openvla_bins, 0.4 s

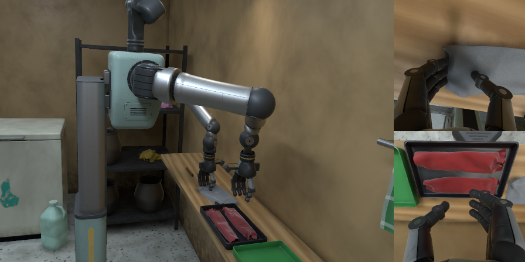R 189 257 1350, -6 97 23, -39 -23 89, 39, tips 0 -29 145, 23 28 147, 0 27 147, -23 27 147. L 56 286 1748, -5 97 23, 45 22 -86, 45, tips 0 32 145, 23 -31 147, 0 -31 147, -23 -31 146. Base. Camera 691, 6 -97 -23

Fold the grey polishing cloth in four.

128 128 128 128 128 128 79 128 128 128 128 128 128 128 128 128 128 128 128 129 129 126 128 128 128 57 128 121 126 128 132 127 128 132 127 128 133 127 128 128 128
